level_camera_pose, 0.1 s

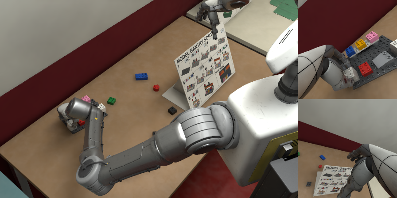R 277 806 1130, 0 100 0, -37 0 93, 104, tips 9 -10 133, 25 112 135, 7 113 135, -11 113 131. L -266 1259 991, 0 100 1, 68 1 -74, 29, tips 15 -26 134, 25 -71 136, 7 -72 135, -11 -46 60. Base. Camera 1306, 5 74 67, 100 -7 0
R569701533500600500463500593104t500500500i500500500m500500500r500500500 L433815498500600501568501426029t500500500i500500500m500500500r500500500 B500500500

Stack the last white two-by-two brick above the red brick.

R569701532500600500463500593104 L433815497500600501568501427029t500500499i499499500m500499500
